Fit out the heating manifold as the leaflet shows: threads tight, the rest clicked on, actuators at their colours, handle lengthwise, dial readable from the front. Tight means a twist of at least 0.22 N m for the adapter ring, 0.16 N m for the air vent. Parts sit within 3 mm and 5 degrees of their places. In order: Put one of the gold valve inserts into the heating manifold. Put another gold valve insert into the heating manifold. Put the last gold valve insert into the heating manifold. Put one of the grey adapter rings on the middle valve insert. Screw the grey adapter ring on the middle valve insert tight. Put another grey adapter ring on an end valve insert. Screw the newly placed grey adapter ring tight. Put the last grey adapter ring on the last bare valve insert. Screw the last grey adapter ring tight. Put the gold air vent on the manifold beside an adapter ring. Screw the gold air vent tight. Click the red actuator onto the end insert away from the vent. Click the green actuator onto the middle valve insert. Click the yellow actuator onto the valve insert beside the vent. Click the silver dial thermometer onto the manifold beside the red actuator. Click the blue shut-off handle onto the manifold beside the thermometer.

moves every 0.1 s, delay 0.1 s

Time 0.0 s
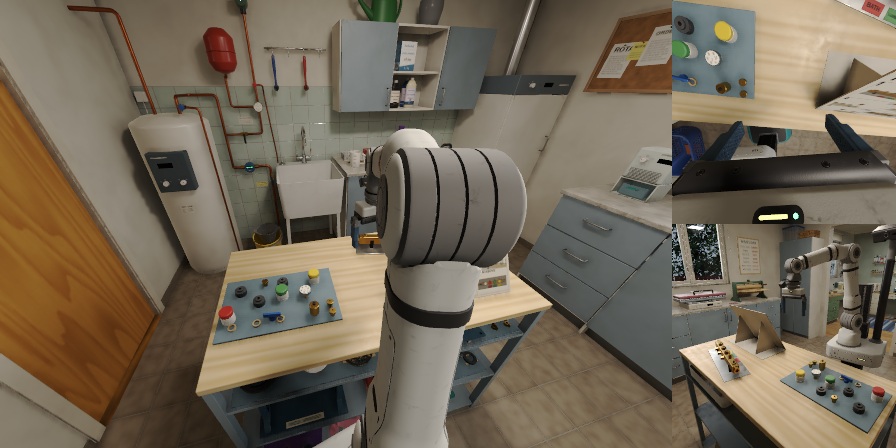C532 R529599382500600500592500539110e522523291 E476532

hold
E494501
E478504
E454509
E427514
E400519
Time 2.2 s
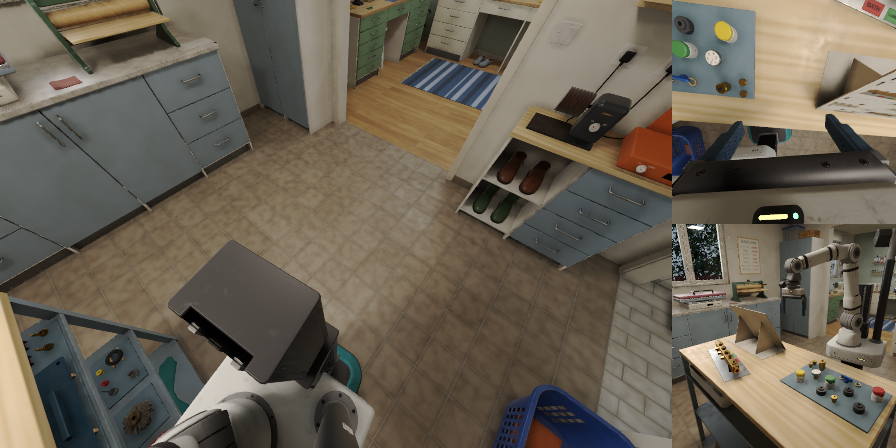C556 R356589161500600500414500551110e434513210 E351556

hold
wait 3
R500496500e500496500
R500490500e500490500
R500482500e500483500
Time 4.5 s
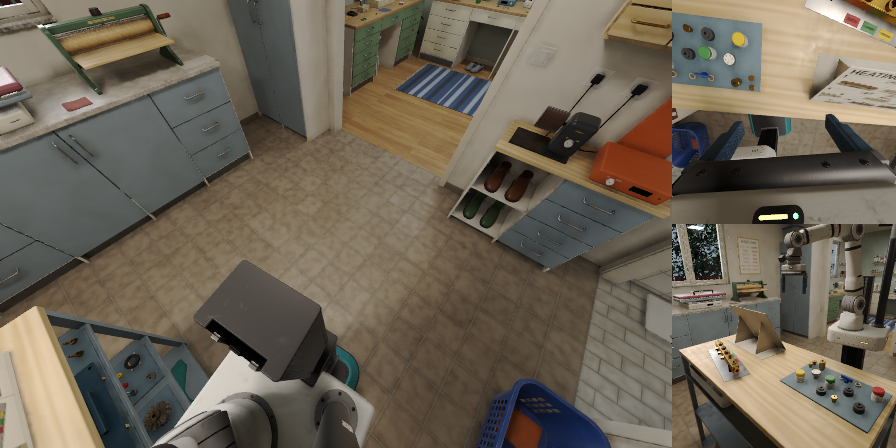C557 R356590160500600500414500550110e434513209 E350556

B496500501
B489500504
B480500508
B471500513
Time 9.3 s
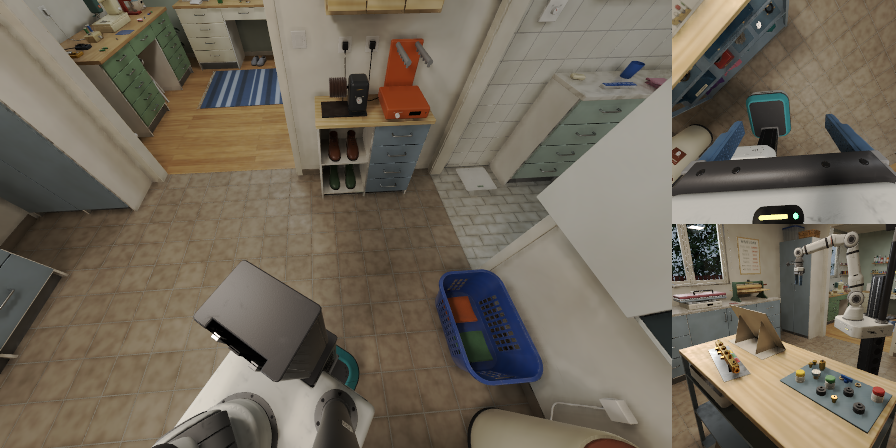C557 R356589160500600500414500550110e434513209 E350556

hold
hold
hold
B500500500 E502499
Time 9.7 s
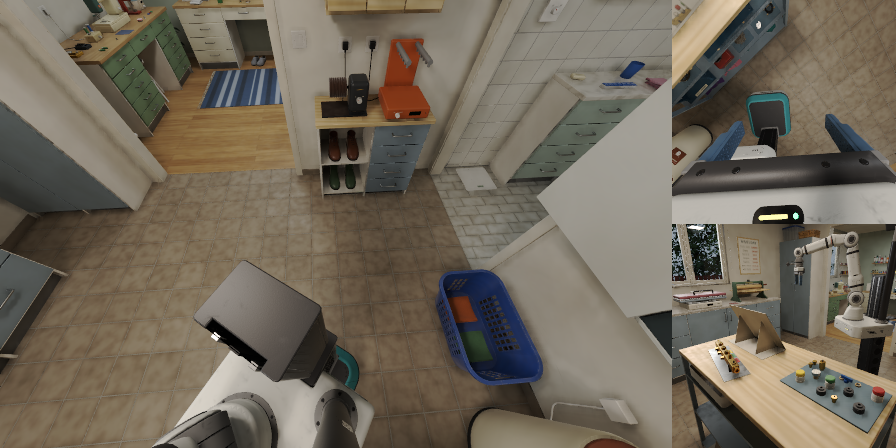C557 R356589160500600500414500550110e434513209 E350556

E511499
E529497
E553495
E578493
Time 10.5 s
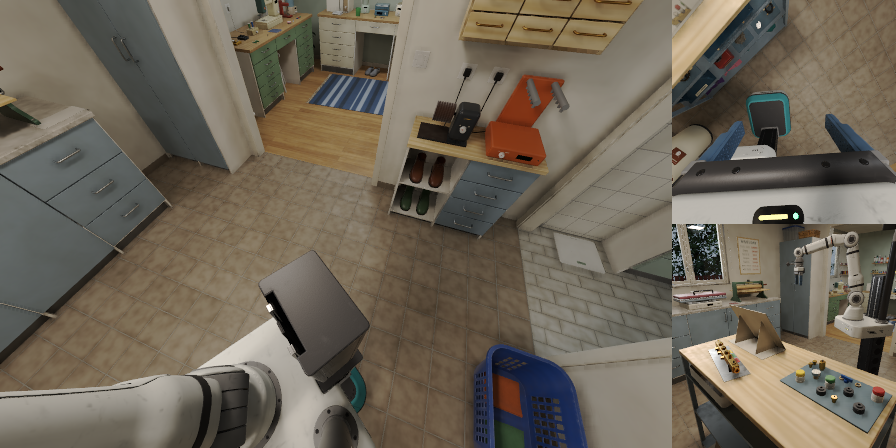C554 R340590237500600500448500586110e432514243 E379553

E672484
E680484
E684483
E683483
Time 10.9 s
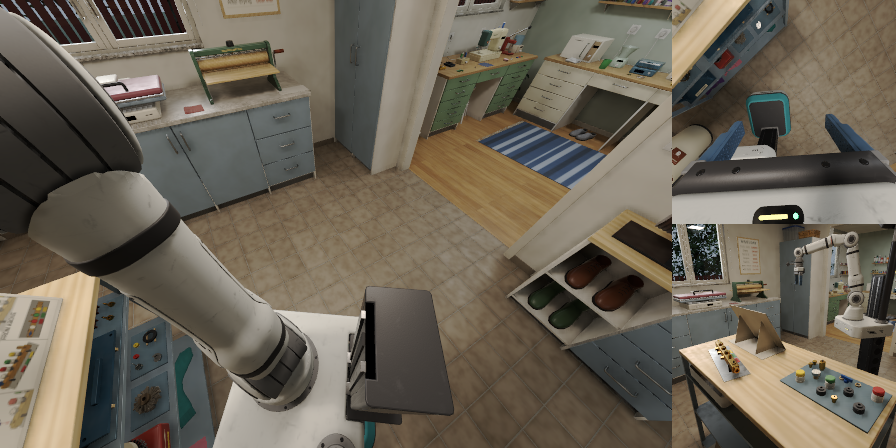C550 R386592340500600500519500598110e458516284 E420549

E679483
E670484
E657485
E641487
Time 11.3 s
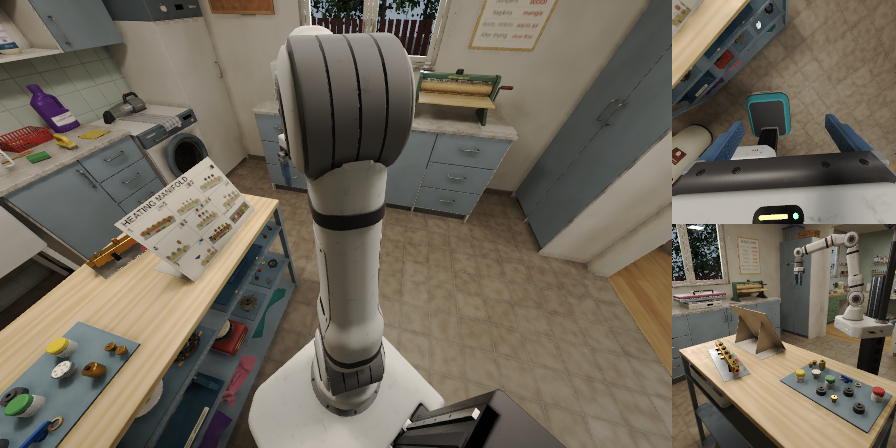C546 R494593387500600500581500559110e507517296 E464545

E621489
E598491
E573493
E547496
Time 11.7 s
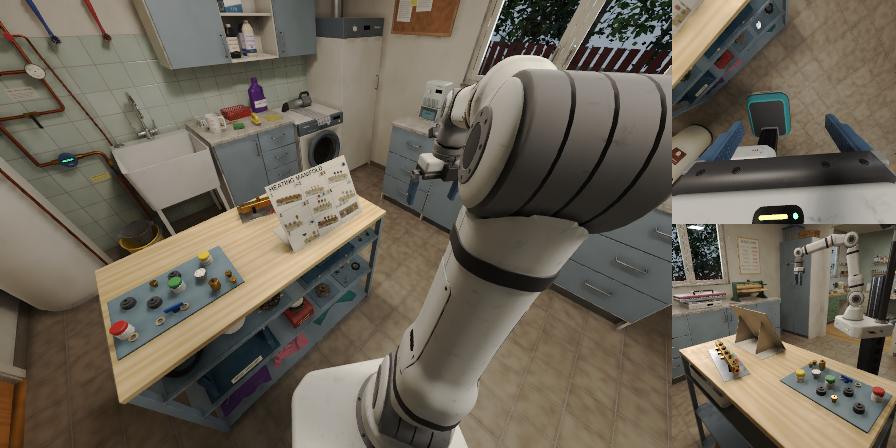C543 R573594369500600500599500511110e540518283 E493543

hold
hold
hold
hold
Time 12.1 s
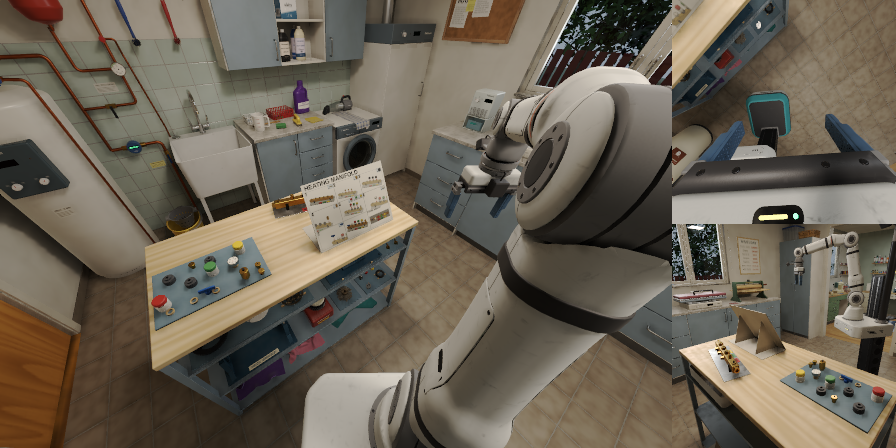C543 R589595359500600500600500499110e546519278 E500542

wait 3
B502500502
B507500509
B515500519
B522501532
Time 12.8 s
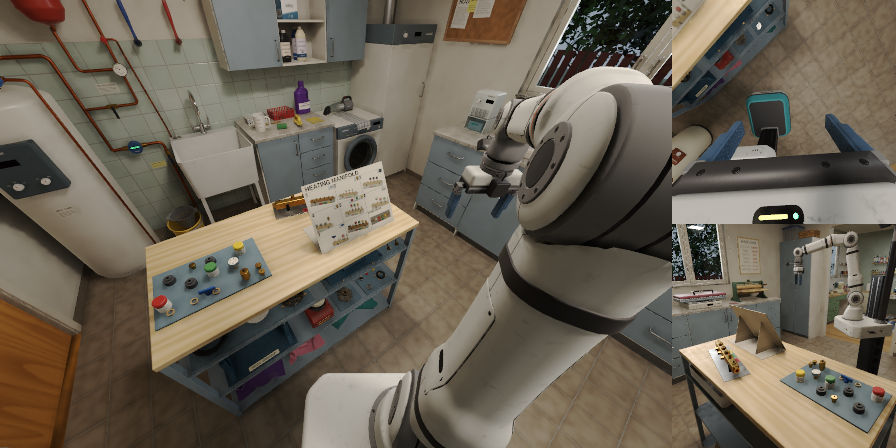C543 R589594359500600500600500499110e547519278 E500542

R499501503 B529501547
B535502558
R499500500 B541504569
B545505577
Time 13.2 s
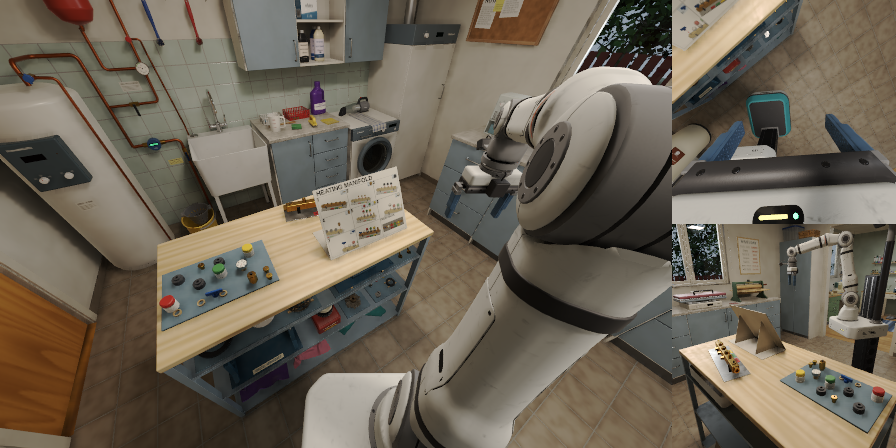C543 R589595359500600500600500499110e547519276 E500542

R499500501 B549506584
B552508588
B554509587
B553509585
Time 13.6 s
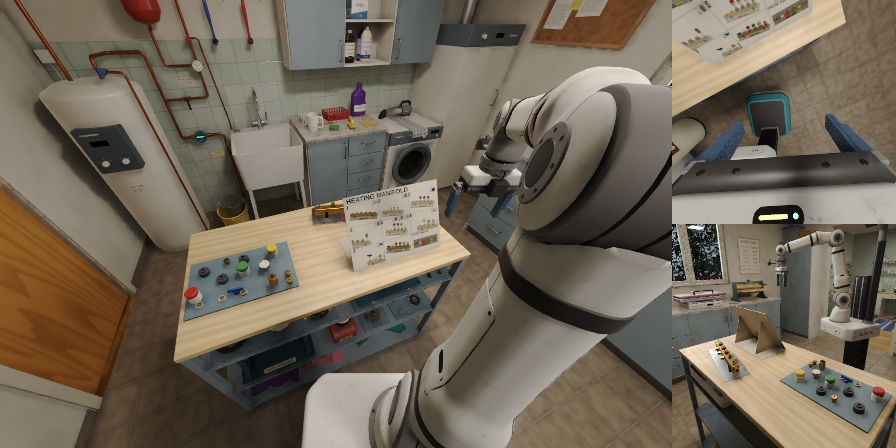C543 R589595359500600500600500499110e547519275 E500542

R501499498 B552511581
B550513569
B545512559
B537511550
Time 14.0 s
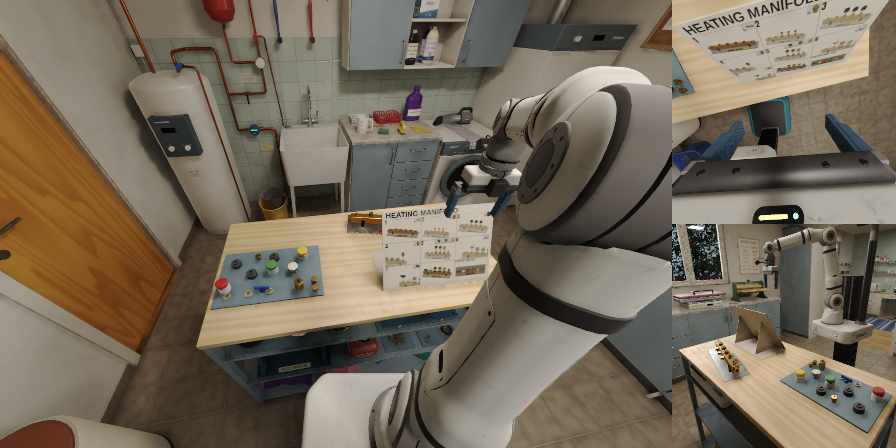C543 R589595359500600499600500499110e548518274 E500542

R504498494 B533515531
B525517520
B518516516
R504499496 B511518506
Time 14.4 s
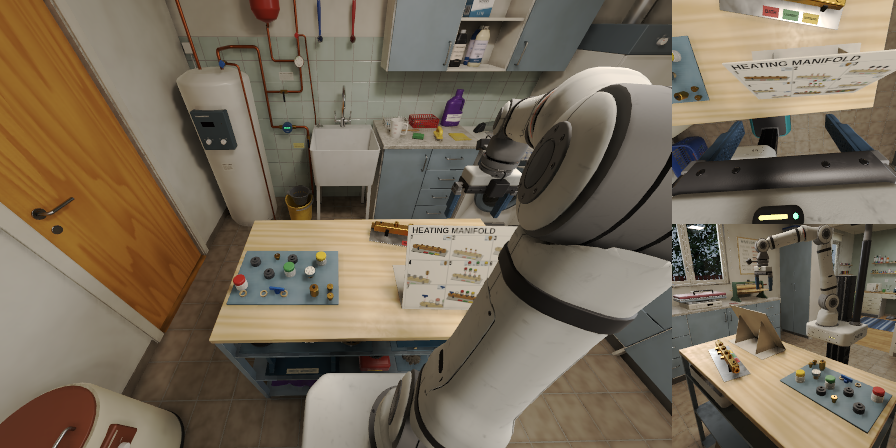C543 R589595359500600499600500499110e547519276 E500542

R501499497
hold
R500499498
hold
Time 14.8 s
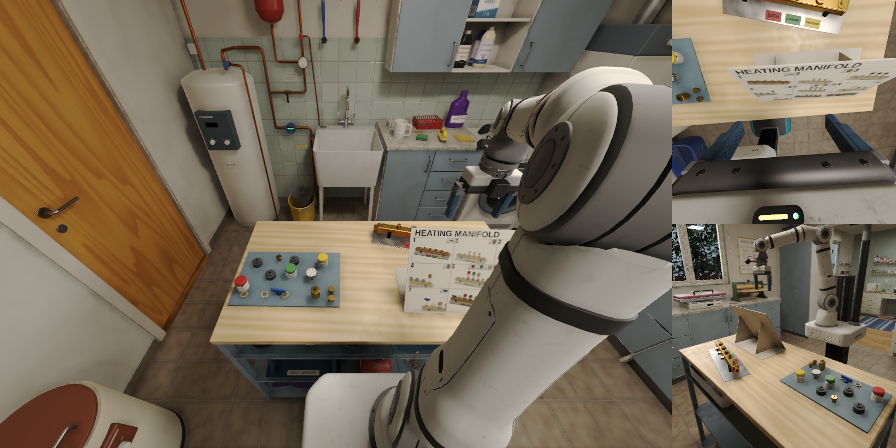C543 R589595359500600500600500499110e547519278 E500542

hold
hold
hold
R495504499500499500460 B500500500
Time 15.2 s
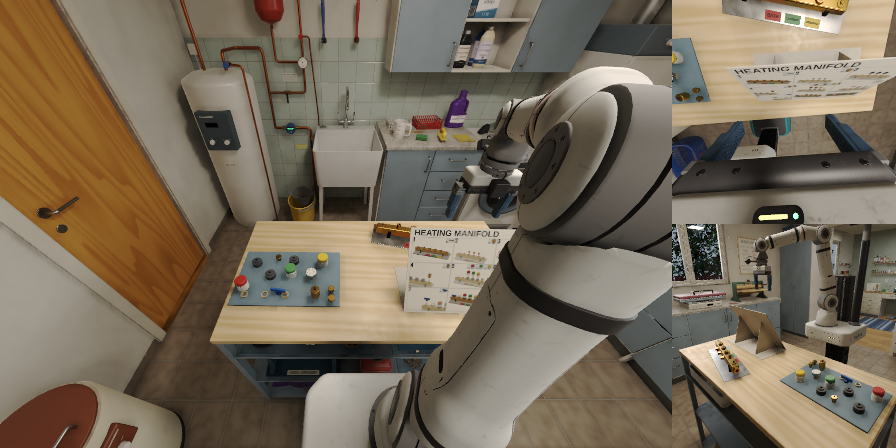C543 R589595359500600500600500499110e547519278 E500542

R488509499500499500460
R477517498500498500460
R469524497501497500460
R462530495500496500460
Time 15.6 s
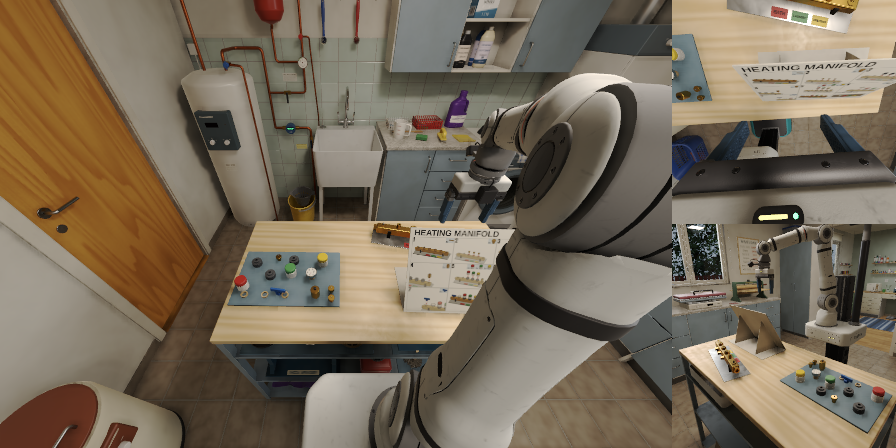C543 R582600358500600500600500502092e545518277 E500542

R458532495500495500460
R457533496500495500461
R457533495500495501500
R457533495500495501500
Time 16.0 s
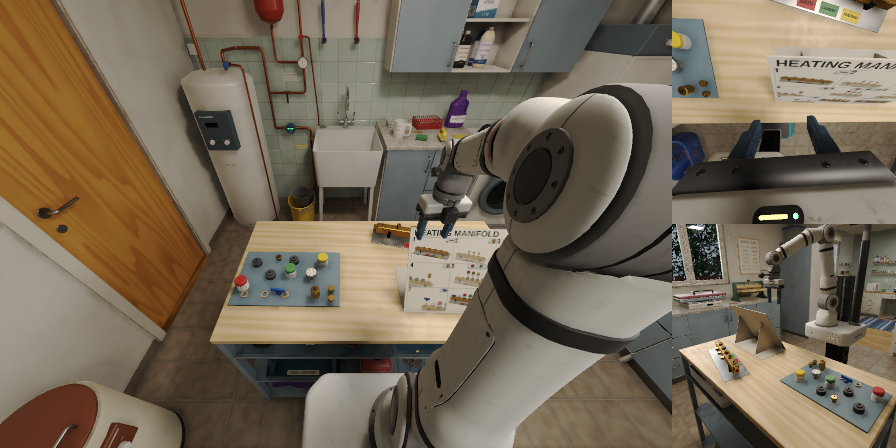C543 R565614357501600500600499509056e542518274 E500542

R457533496500495501500
R457534496500496500500
R457534496500496500500
R457533495501495501500
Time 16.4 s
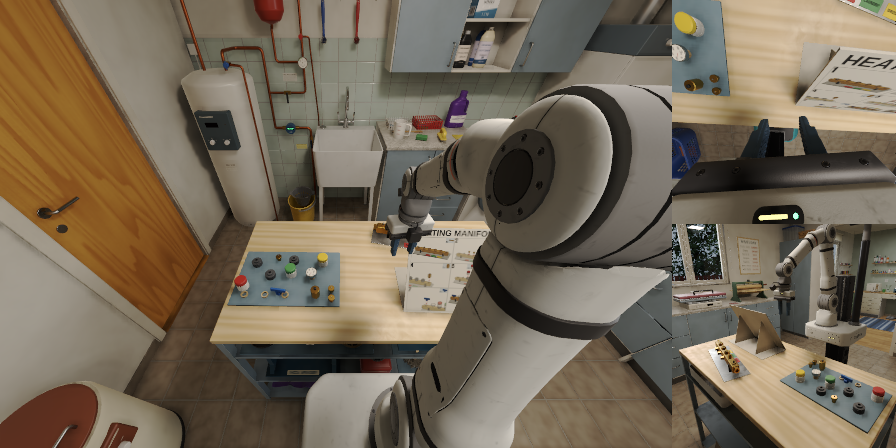C543 R547628355501600500599499515040e539518277 E500542

R457533495500495501500
R457533495500495501500
R457534496500495501500
R457533496500496501500
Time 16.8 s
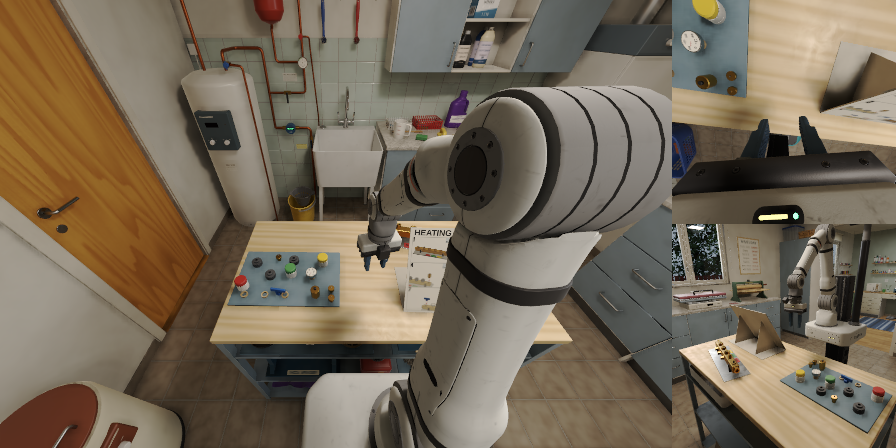C543 R528642353501600500597500522040e536519284 E500542

R457533496500496501500
R457534497501495501500
R458534496500495500500
R461533496500496500500
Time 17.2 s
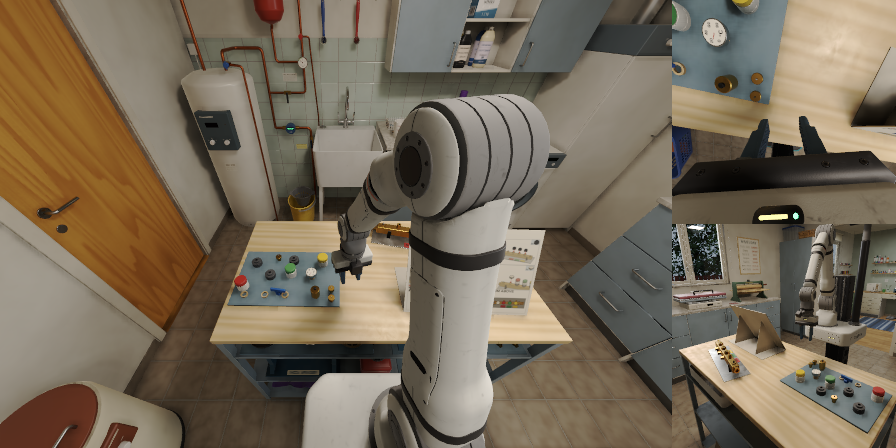C543 R510657351500600500596500529040e528523295 E500542

R466530497500497501500
R477523499500498501500
R487516500500498501500
R495508500
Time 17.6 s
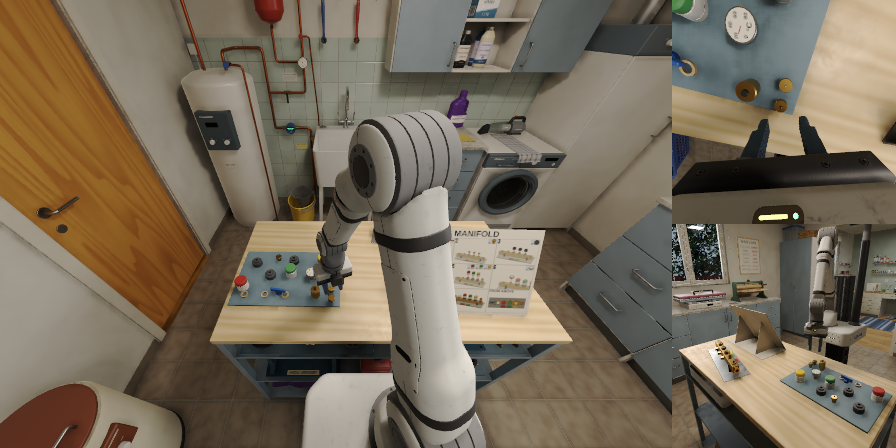C543 R498668350501600500594499533040e518529305 E500542

hold
hold
hold
hold
R500506501
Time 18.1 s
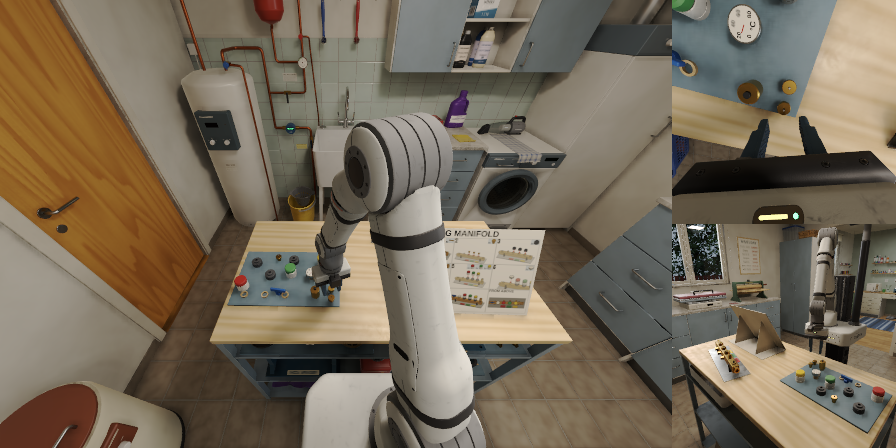C543 R497669350500600500594500534040e517530307 E500542

R499514502
R499523502
R499529502
R500525501
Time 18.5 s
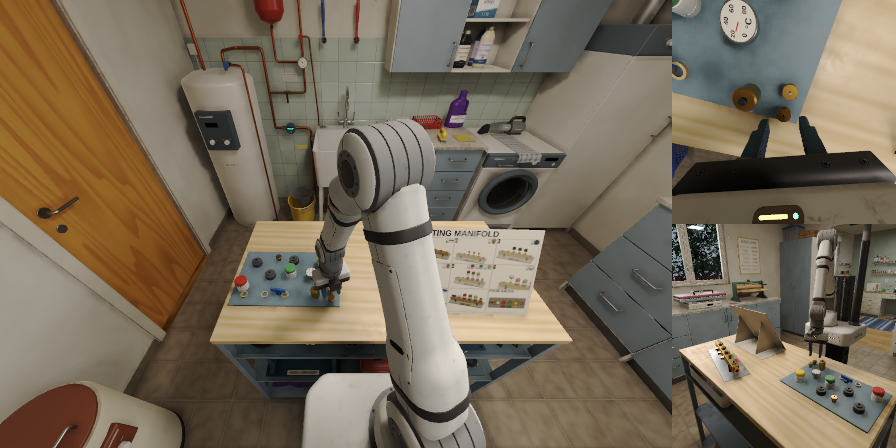C543 R497676351500600499594500534040e515533311 E500542

R500517500
R500508500
hold
hold
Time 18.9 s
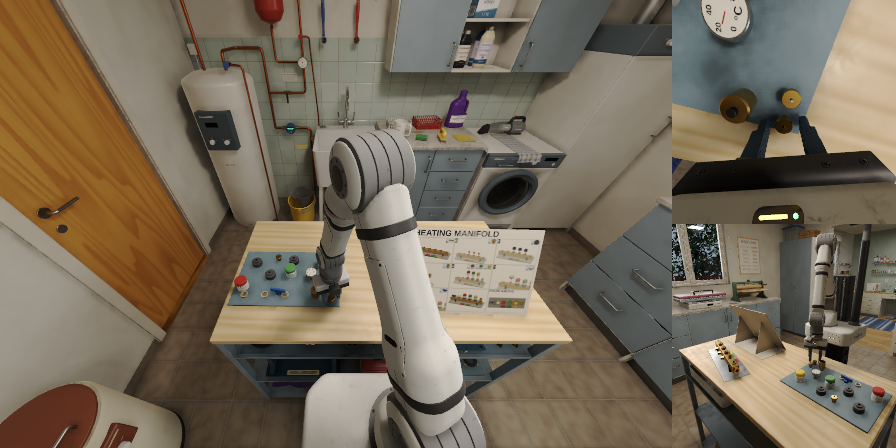C543 R497683351500600500594500534040e512538317 E500542

R500499499501500500460
hold
hold
hold
